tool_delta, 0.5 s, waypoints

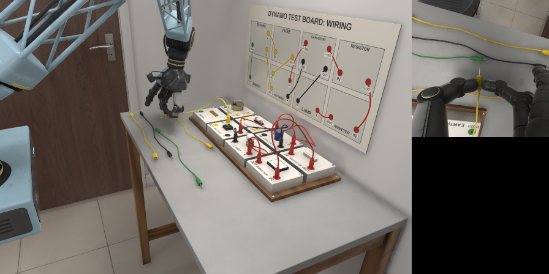R -137 446 1053, -20 98 -4, -56 -7 83, 4, tips 0 -16 158, 30 108 169, 0 11 160, -30 107 171. Camera 503, 0 46 89, 100 0 0

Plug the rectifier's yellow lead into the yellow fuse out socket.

R485501482509487424496t500509495i500490505m500486492r500503498
